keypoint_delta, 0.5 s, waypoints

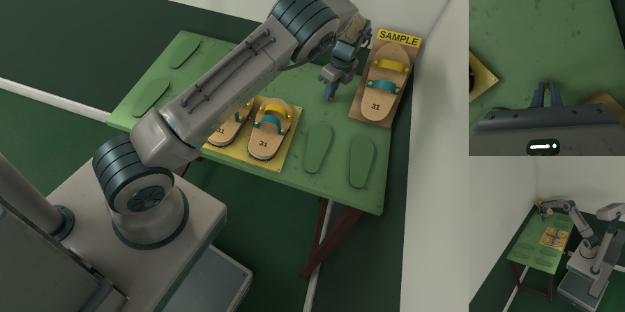R 320 678 722, 0 100 0, 77 0 64, 11. Base. Camera 700, 3 82 58, 100 -3 0

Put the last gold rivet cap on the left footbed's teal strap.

R335425456511499502488499495 B500500500
